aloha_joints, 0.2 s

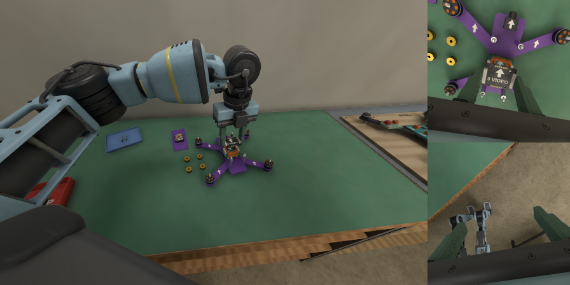R joints 26 122 30 122 128 -90 42, 365 -339 205, 0 0 -100, 0 -100 0, 110. L joints 130 22 -86 86 -83 96 -79, 547 80 84, -1 -1 -100, 58 -81 0, 50. Torso joints 329. Base. Head 19 44. Camera 217 27 384, 68 24 -69, 33 -95 0
[2.261, 0.376, -1.508, 1.509, -1.451, 1.684, -1.379, 0.45, 0.460, 2.121, 0.517, 2.132, 2.233, -1.573, 0.737, 1.00, 0.329, 0.000, 0.000, 0.000, 0.332, 0.761]

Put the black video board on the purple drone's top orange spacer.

[2.254, 0.374, -1.511, 1.505, -1.457, 1.678, -1.390, 0.43, 0.461, 2.121, 0.517, 2.132, 2.233, -1.573, 0.737, 1.00, 0.329, 0.000, 0.000, 0.000, 0.331, 0.761]
